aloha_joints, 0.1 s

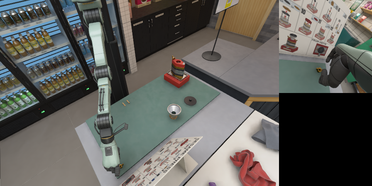R joints 6 48 44 -2 -53 4, 881 -66 901, 4 -1 -100, 99 -15 4, 17, tips 23 31 128, 23 82 130, 8 52 90, -13 48 79. Torso joints 678. Base. Camera 1157 55 1685, -68 12 -72, 27 96 -10
[0.097, 0.845, 0.759, -0.042, -0.921, 0.065, 0.15, 0.023, 0.031, 0.128, 0.023, 0.082, 0.130, 0.008, 0.052, 0.090, -0.013, 0.048, 0.079, 0.678, 0.000, 0.000, 0.000]

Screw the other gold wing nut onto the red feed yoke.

[0.095, 0.868, 0.637, -0.055, -0.823, 0.087, 0.15, 0.023, 0.031, 0.128, 0.023, 0.083, 0.130, 0.008, 0.052, 0.089, -0.013, 0.049, 0.079, 0.678, 0.000, 0.000, 0.000]
